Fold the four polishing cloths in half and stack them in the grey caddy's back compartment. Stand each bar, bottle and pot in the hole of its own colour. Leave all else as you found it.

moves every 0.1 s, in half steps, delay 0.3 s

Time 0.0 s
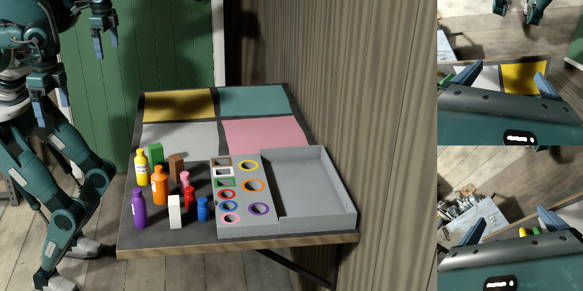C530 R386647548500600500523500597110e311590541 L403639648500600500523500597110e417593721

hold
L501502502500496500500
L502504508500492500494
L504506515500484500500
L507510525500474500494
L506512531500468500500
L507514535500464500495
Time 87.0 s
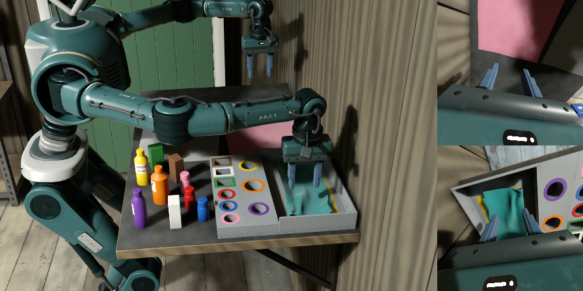C530 R545677503500600500400500494049e472620484 L526657630500600499400500490049e466611674

R504524499
R504532499
R504536499500502500500
R504540499
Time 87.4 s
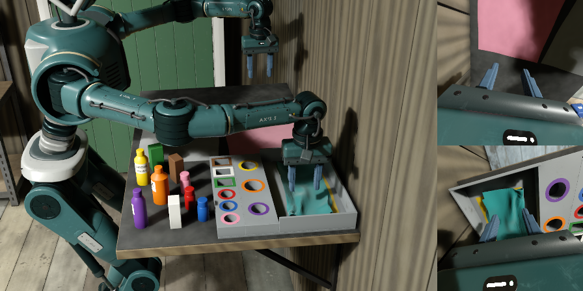C530 R545679503500600500400500494049e472620484 L526657630500600499400500490049e466611674

R504540499
R504534499
R502528499
R502520499
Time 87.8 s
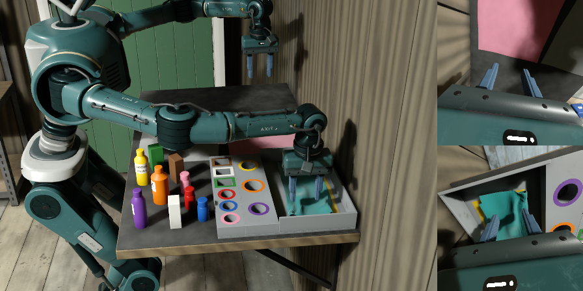C530 R546687502500600500400500494049e473624486 L526657630500600499400500490049e466611674

R501512498
R502506499
R500502500
hold
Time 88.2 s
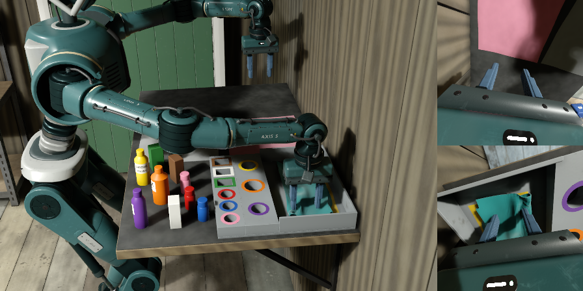C530 R546693502500600500400500494049e473627487 L526657630500600499400500490049e466611674

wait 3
R500502500
hold
R500504500
hold
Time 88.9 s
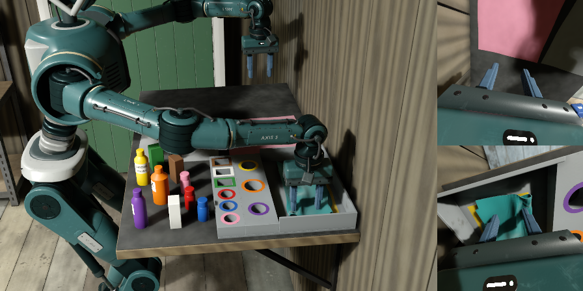C530 R546693502500600500400500494049e473627487 L526657630500600499400500490049e466611674

R500502500500500500505
R502502501
R504504501500500500505
R504504501
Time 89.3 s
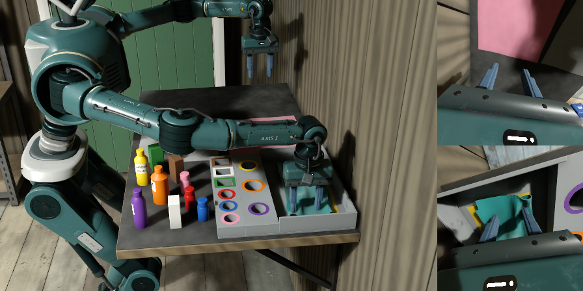C530 R546694502500600500400500494049e473628487 L526657630500600499400500490049e466611674

R504502499500500500505
R504502499
R504504501500500500504
R504504501
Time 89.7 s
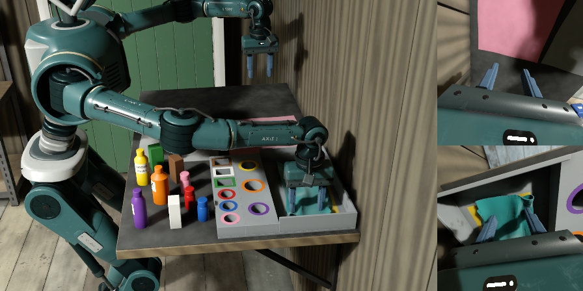C530 R547694502500600500400500494059e474628488 L526657630500600499400500490049e466611674

R504504501500500500505
R504504501
R504504501
R504504499
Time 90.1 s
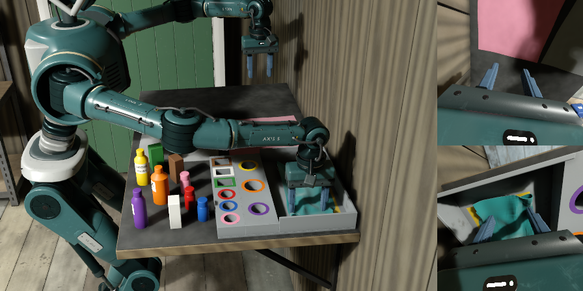C530 R548695502500600500400500494068e475628490 L526657630500600499400500490049e466611674

hold
hold
hold
R500498500
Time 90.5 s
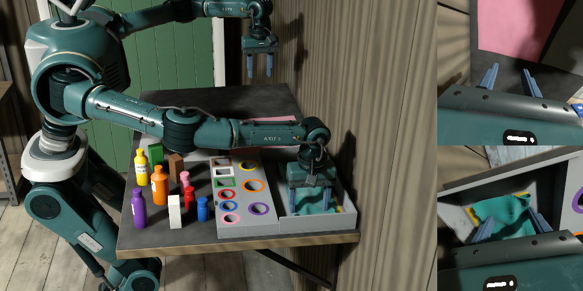C530 R549695502500600500400500494073e475628491 L526657630500600499400500490049e466611674

R499492498500500500497
R498482499
R498472499
R496464501
R495458503
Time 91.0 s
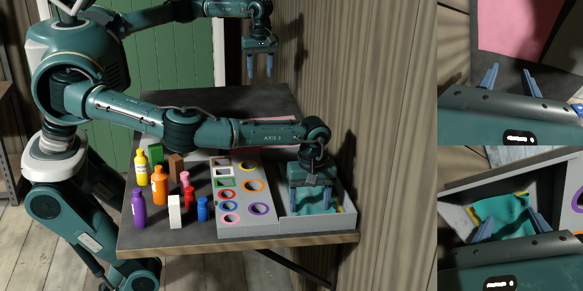C530 R549694502500600500400500494070e475628491 L526657630500600499400500490049e466611674

R491456504
R491456504500500500496
R491462504
R493468504
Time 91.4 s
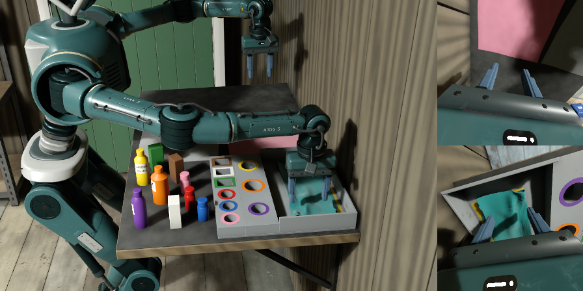C530 R548686503500600500400500494070e474625488 L526657630500600499400500490049e466611674

R495478503
R497488503
R498494501
R500498500
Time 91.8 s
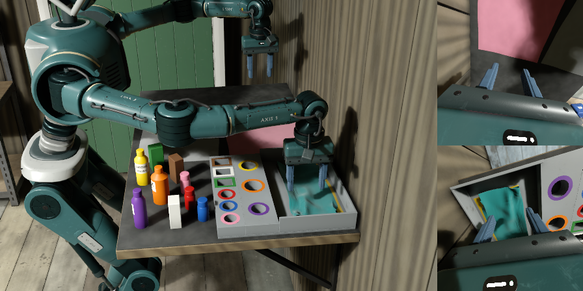C530 R546678504500600500400500494066e473622485 L526657630500600499400500490049e466611674

hold
hold
R498500509 L500502500
R495498522501498502497 L500504500
R494496539 L500508500
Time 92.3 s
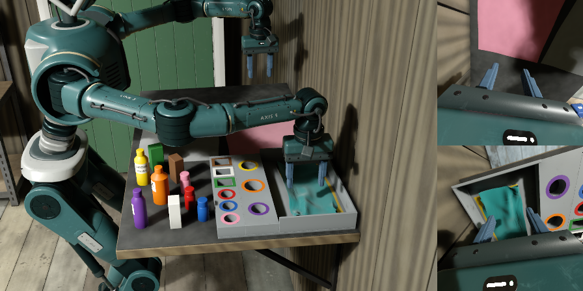C530 R546677504500600500400500494066e473621485 L526657630500600499400500490049e466611674

R490494556500498500496e504492507 L500512500
R488492571e507488511 L500514500
R486492580 L500516500
R486494587 L500516500
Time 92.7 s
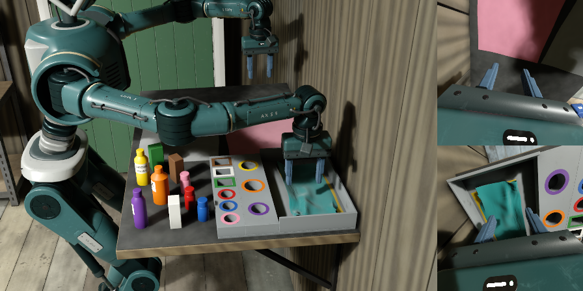C530 R545677508500600500400500494063e473621486 L526658630500600499400500490049e466611675

R486490588501498502496 L501516498
R484492587 L499516498
R484492589 L500518500502498499500
R486496587 L500522500
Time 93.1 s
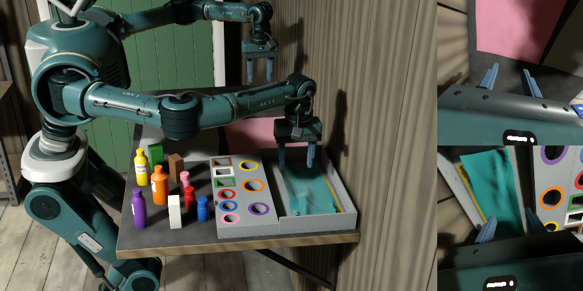C530 R542675525500600500400500493061e475620490 L526661630500600499400500490049e466613675

R486500587500498500496e518496543 L499526498
R484506587e516494545 L501532498
R483508585500498500500 L501536498
R482512588 L501542498
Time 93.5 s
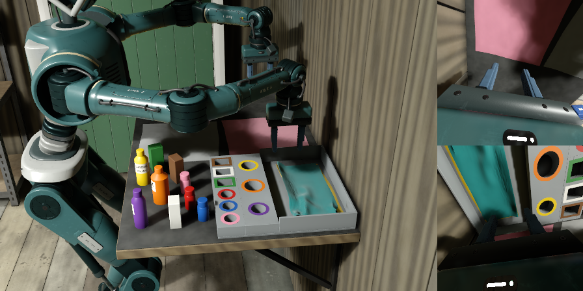C530 R539673543500600500400500492057e479620498 L526665630500600500401500489049e466614675

R483514585502498499500 L499542498
R484516581502498499500 L501542496
R486520572500498500497 L499542496
R490530556500498500500 L501542498
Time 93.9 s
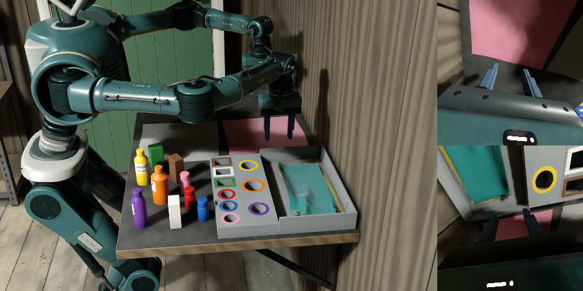C530 R535675562500600500400500491053e482620508 L526672629500600500401500489049e467618675

R492538541 L500542500
R496542524 L500538500
R498544515 L500538500
R500542508 L502536499
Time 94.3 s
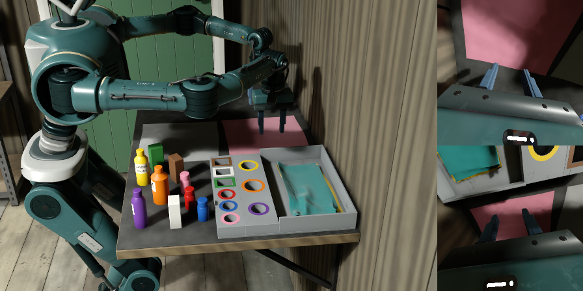C530 R532680577500600500401500489050e484622519 L526681629500600500401500489049e467622674

R499540504 L500536500
R500534500e499510502 L501532502
R500528500 L500526500
R500518500 L500518500
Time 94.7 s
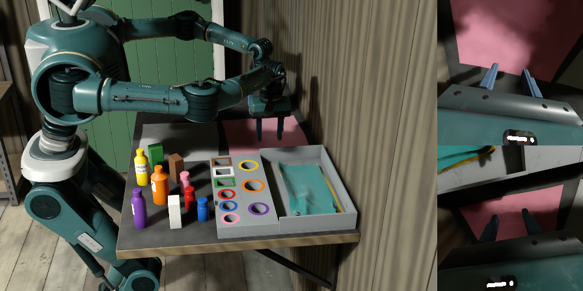C530 R531689581500600500401500489050e484627523 L526689629500600500401500490049e467626673

R500512500 L500512500
hold
hold
R500500500
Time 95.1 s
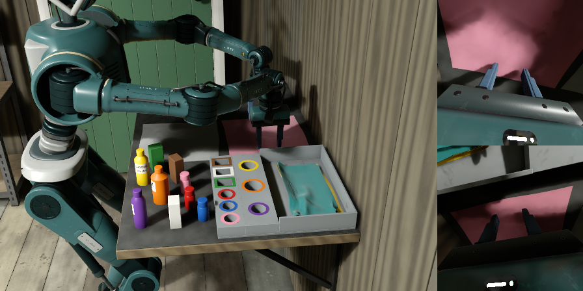C530 R531695581500600500401500489050e483630524 L526695629500600500401500490049e467629673

hold
L500500500
R500504500 L500502500
R500506500 L500506500
R500508500 L500508500
R500508500 L500508500
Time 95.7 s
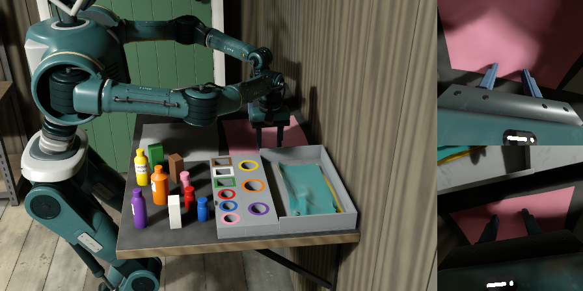C530 R531695581500600500401500489050e483630524 L526696629500600500401500490049e467629673

R500508500 L500508500
R500508500 L500508500
hold
R500510500
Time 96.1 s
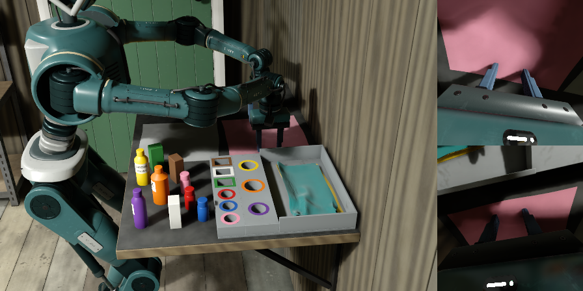C530 R531697581500600500401500489050e483631524 L526697629500600500401500490049e467630672

L500510500
R500508500501500502495 L500510500500500500495
L500508500
hold
R498510501
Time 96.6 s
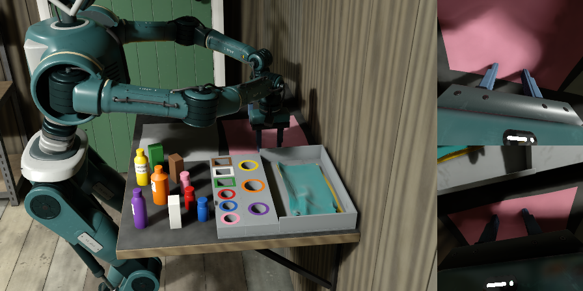C530 R531697581500600500401500489050e483631524 L526697629500600500401500489049e467630672

R498510501500500500496 L501508502500500500496
hold
R500508500501500502495 L501508502500500500495
hold
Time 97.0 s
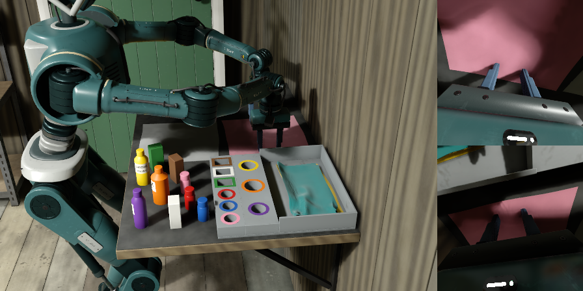C530 R531697581500600500401500489043e483631524 L526697629500600500401500489042e467630672

R500508500501500502495 L502508499500500500496
hold
R498510501500500500496 L500508500500500500495
hold
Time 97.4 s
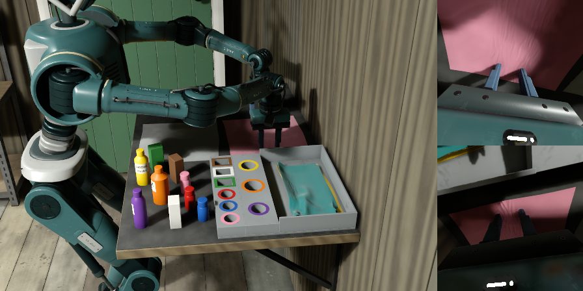C530 R531697581500600501401500489034e483631524 L526697629500600500401500489034e467630672

R498510499501500502495 L501508502500500500495
hold
R500508500501500502495 L502510501500500500496
hold
